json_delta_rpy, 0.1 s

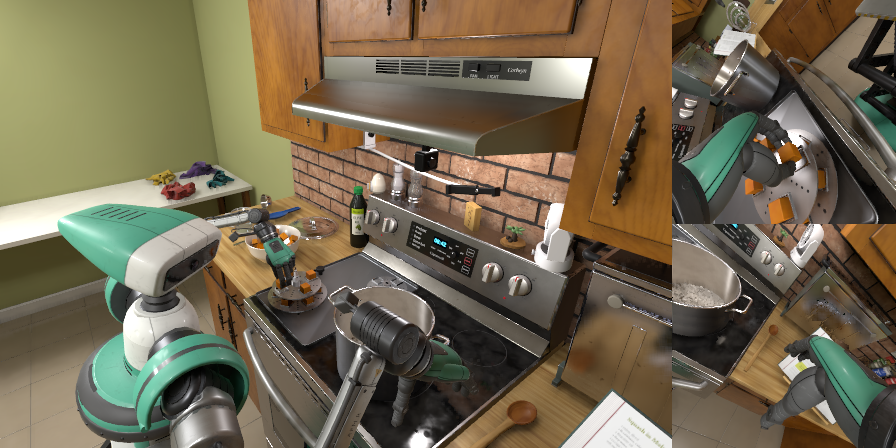R 329 -497 284, 0 0 -100, 100 0 0, 96, tips 15 -12 123, 21 106 124, 4 106 125, -13 107 122, -28 104 102. L 424 196 99, 10 0 -99, -2 100 0, 21, tips 15 -29 124, 23 -65 125, 6 -64 125, -10 -43 56, -22 -42 51. Base. Camera -17 -777 784, 51 75 -42, 82 -57 -3

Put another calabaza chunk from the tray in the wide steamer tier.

{"left": {"position": {"x": -0.4, "y": 0.8, "z": -1.0}, "rotation": {"roll": 0.0, "pitch": 0.0, "yaw": -1.0}, "grip": 0.07}}
